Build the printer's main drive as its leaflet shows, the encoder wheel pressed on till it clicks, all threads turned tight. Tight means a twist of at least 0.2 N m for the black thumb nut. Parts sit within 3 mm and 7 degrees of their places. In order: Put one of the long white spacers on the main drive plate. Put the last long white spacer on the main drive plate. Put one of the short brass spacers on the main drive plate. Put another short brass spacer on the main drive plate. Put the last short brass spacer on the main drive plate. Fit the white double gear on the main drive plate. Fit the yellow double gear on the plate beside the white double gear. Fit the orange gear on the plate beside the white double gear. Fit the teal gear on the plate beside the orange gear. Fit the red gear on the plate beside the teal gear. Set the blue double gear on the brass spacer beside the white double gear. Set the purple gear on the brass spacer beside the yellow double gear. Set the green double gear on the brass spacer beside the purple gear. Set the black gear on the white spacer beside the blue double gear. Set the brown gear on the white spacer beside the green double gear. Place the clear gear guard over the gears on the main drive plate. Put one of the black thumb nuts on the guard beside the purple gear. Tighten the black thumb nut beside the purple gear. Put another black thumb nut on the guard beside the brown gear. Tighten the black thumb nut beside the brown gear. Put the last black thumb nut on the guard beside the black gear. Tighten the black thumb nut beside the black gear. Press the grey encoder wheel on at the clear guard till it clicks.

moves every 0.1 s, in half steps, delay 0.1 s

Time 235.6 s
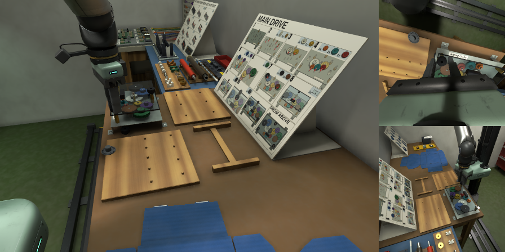C533 R451576386500600500446500584031e456478305

hold
hold
R500500500500500500483
hold
hold
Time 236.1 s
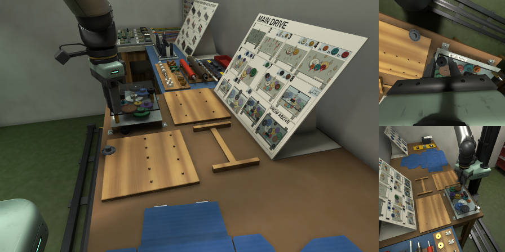C533 R450576386500600500438500578026e457478305

hold
R501500502500508500500
R501500502500544500500
R501500502500582500500
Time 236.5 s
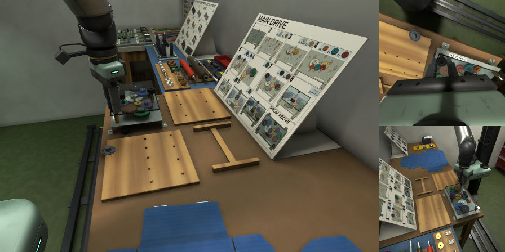C533 R450576386500600500440500580024e457478305

R500500500500600500500
R500500500500602500500
R500500500500602500500
R500500500500602500500
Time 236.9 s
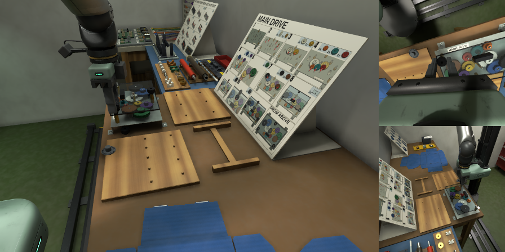C533 R450576386500600500505500600024e449475306

R500500500500602500500
R500500500500602500500
R500500500500602500500
R500500500500602500500
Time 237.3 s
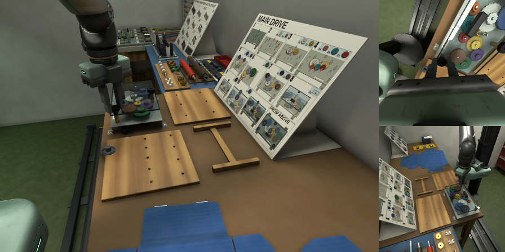C533 R451576386500600500567500574024e443473308

R500500500500602500500
R500500500500602500500
R500500500500602500500
R499500498500602500500
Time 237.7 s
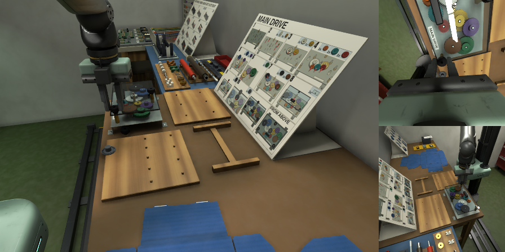C533 R451576386500600500600500495024e438472309

R497500499500602500500
R497500499501602502500
R498500501501602502500
R498500501501602502500
